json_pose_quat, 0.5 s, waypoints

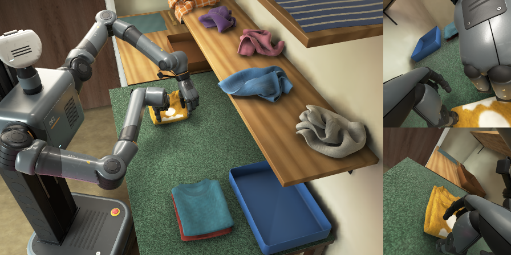R 393 282 69, -1 6 -100, -12 99 6, 27, tips 17 16 124, 26 76 125, 6 44 75, -13 40 67. L 502 336 67, -3 2 -100, -70 72 4, 27, tips 17 -17 124, 26 -76 125, 6 -44 75, -13 -40 67. Base. Camera 767 -834 1070, -15 72 -68, 98 19 -2
{"right": {"position": [0.393, 0.282, 0.069], "rotation": [0.003, 0.062, -0.998, -0.031], "gripper": 0.027, "thumb": [0.017, 0.016, 0.124], "index": [0.026, 0.076, 0.125], "middle": [0.006, 0.044, 0.075], "ring": [-0.013, 0.040, 0.067]}, "left": {"position": [0.502, 0.336, 0.067], "rotation": [0.011, 0.376, -0.926, -0.017], "gripper": 0.027, "thumb": [0.017, -0.017, 0.124], "index": [0.026, -0.076, 0.125], "middle": [0.006, -0.044, 0.075], "ring": [-0.013, -0.040, 0.067]}, "base": [0.000, 0.000, 0.000]}

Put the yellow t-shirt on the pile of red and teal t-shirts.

{"right": {"position": [0.368, 0.313, 0.070], "rotation": [0.001, 0.104, -0.994, -0.032], "thumb": [0.016, 0.017, 0.124], "middle": [0.006, 0.043, 0.075]}, "left": {"position": [0.472, 0.376, 0.067], "rotation": [0.010, 0.416, -0.909, -0.016], "middle": [0.006, -0.043, 0.075]}, "base": [0.000, 0.000, -0.074]}
